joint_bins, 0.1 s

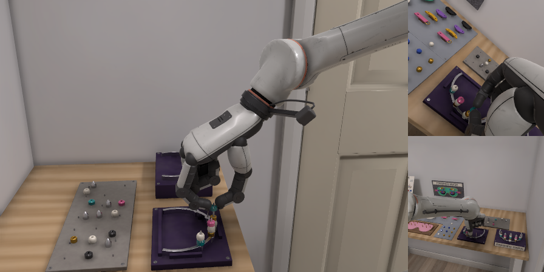R joints 40 -9 124 21 41 -62, 480 -241 51, 1 -1 -100, 98 -17 1, 0, tips 24 52 155, 26 80 157, 9 64 89, -14 61 79, -31 59 72. Torso joints 329. Base. Camera 737 351 440, -35 -87 -36, -93 37 1

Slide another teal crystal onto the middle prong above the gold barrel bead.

128 129 129 129 127 127 0 129 128 128 128 128 128 128 128 128 128 128 128 128 128 128 128 128 128 128
